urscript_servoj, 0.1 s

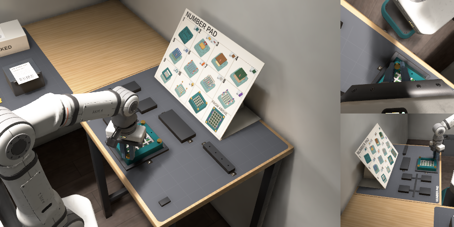R joints -32 -11 131 0 60 158, 315 159 46, 0 0 -100, -80 59 1, 14. Torso joints 252. Camera 134 -634 985, 27 67 -69, 93 -38 0
servoj([-0.5533, -0.1896, 2.2848, 0.0057, 1.0489, 2.7573])
rq_move(222)
set_torso([0.252])

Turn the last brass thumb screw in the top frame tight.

servoj([-0.5560, -0.1869, 2.2827, 0.0018, 1.0527, 2.7621])
rq_move(186)
